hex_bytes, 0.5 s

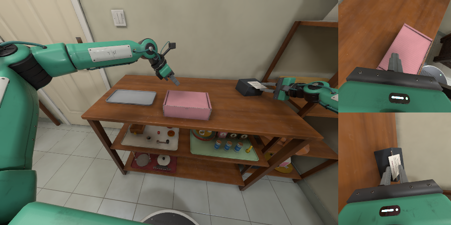R 555 314 604, -33 33 88, -3 -94 34, 22. L 40 259 541, 63 77 15, 24 0 -97, 0. Base. Head 8 40. Camera 399, 0 65 76, 100 0 0

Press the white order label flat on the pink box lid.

9439236918567CC835FFF81775F7C87CB800832FFF800800800800800
